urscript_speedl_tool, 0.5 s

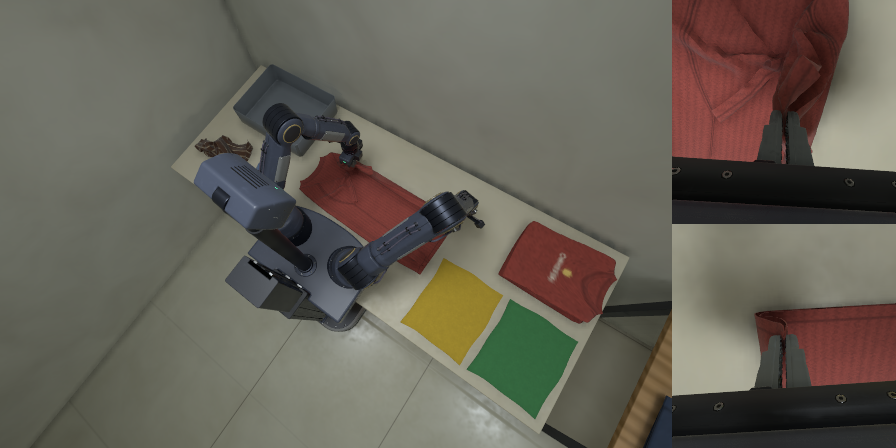R 316 1279 408, 2 100 3, -59 3 -80, 4. L -82 1200 661, 0 100 0, 51 0 86, 4. Base. Camera 1341, -12 94 31, 99 13 0

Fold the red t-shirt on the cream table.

speedl(in_tool([-0.001, 0.054, 0.020, 0.12, 0.00, 0.00]), a=5) # right
rq_move(246) # right
speedl(in_tool([0.016, -0.141, 0.070, 0.00, 0.01, -0.33]), a=5) # left
rq_move(247) # left
set_base([0.000, 0.000, 0.000])
